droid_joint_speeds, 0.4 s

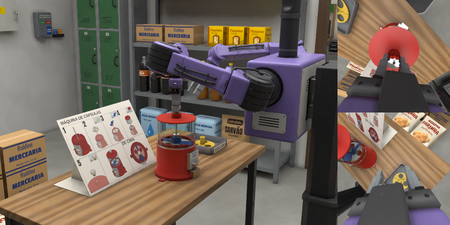R joints 123 71 57 106 -50 -62 -8, 553 -266 1046, 36 45 -82, 78 -63 0, 60. L joints 109 21 78 94 -41 -101 -53, 476 15 1036, 0 0 -100, -43 90 0, 33. Torso joints 770. Base. Camera -351 1366 1420, 52 -82 -25, -84 -54 0

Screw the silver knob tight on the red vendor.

[0.00, 0.00, 0.00, -0.01, 0.01, -0.01, 0.00, 0.36, -0.32, 0.02, 0.36, -0.02, -0.10, -0.37, -1.70, 1.00, -0.003, 0.000, 0.000, 0.000]
